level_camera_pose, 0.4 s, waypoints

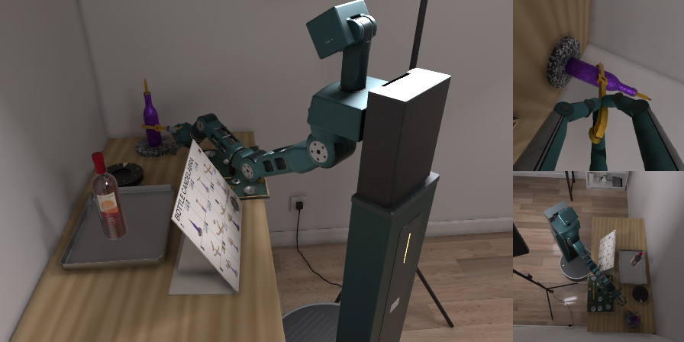R -353 757 1559, -70 12 70, 2 -98 19, 3, tips 0 -5 151, 12 7 151, -9 5 150. Base. Camera 901, -1 52 85, 100 2 0
R412689640430512570502402519003t500500500i500500500m500500500 B500500500

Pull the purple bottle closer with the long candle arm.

R416689639434512574502402519023t501507497i458488467m539488466
